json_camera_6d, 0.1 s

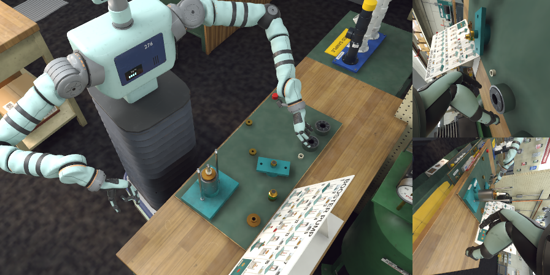R -241 209 1082, 29 90 34, 91 -37 20, 32, tips 13 8 105, 13 70 106, 5 37 62. L 387 -1 1314, 68 56 47, 26 -79 56, 45, tips 13 0 105, 13 -79 106, 6 -36 62. Base. Camera 1144, -5 -59 -80
{"right": {"position": [-0.241, 0.209, 1.082], "rotation": [-0.306, -0.248, 0.919, 0.908, -0.365, 0.203], "gripper": 0.032, "thumb": [0.013, 0.008, 0.105], "index": [0.013, 0.070, 0.106], "middle": [0.005, 0.037, 0.062]}, "left": {"position": [0.387, -0.001, 1.314], "rotation": [-0.685, 0.262, 0.680, 0.259, -0.785, 0.563], "gripper": 0.045, "thumb": [0.013, 0.000, 0.105], "index": [0.013, -0.079, 0.106], "middle": [0.006, -0.036, 0.062]}, "base": [0.000, 0.000, 0.000]}

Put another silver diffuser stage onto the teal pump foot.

{"right": {"position": [-0.241, 0.209, 1.082], "rotation": [-0.305, -0.248, 0.919, 0.908, -0.366, 0.203], "gripper": 0.032, "thumb": [0.013, 0.009, 0.105], "index": [0.013, 0.070, 0.106], "middle": [0.005, 0.037, 0.062]}, "left": {"position": [0.388, 0.002, 1.319], "rotation": [-0.685, 0.262, 0.680, 0.259, -0.785, 0.562], "gripper": 0.047, "thumb": [0.013, 0.001, 0.105], "index": [0.013, -0.080, 0.106], "middle": [0.006, -0.036, 0.062]}, "base": [0.000, 0.000, 0.000]}
